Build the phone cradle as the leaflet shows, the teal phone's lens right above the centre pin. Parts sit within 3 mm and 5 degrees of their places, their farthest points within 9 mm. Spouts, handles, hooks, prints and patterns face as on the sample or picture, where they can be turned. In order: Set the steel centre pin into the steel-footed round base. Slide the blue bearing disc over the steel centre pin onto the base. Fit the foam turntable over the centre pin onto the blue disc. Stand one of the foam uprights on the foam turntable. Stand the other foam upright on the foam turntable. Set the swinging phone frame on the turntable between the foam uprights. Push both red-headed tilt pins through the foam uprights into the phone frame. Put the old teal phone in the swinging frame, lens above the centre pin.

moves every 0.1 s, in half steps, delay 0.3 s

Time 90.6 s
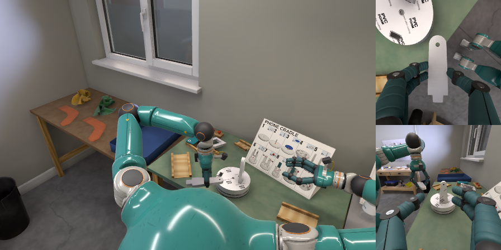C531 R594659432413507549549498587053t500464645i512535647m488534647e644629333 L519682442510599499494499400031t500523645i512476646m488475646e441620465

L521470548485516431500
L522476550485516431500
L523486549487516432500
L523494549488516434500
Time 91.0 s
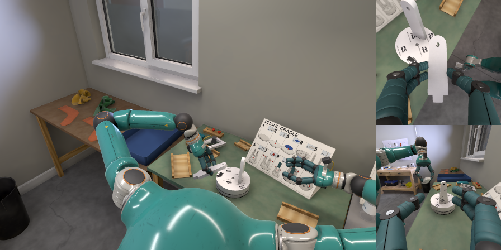C531 R594659432413508549549498587053t500464645i512535647m488534647e644629333 L523673450551585485482494402031t500523645i512476646m488475646e419625457

L521500543489514441500
L517504535489510451500
L517506525490510458500e518596506
L517512523492510460500e529638496
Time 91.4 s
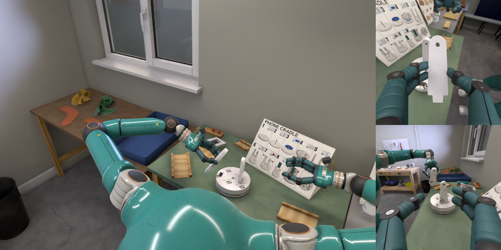C531 R594659432413508549549498587053t500464645i512535647m488534647e644629333 L529669460582549470468497405031t500523645i512476646m488475646e410636454

L515524527493510458500e548680479
L509538526493508464500e559674465
L506538516e545614466
L503530503498500494500e523552480
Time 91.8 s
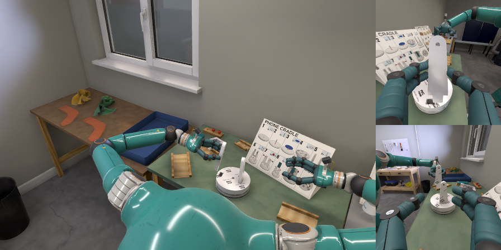C531 R594659432413508549549498587053t500464645i512535647m488534647e644629333 L533670466590517461460502409031t500523645i512476646m488475646e414659454

Le506518492
L500504500m500519493
hold
hold
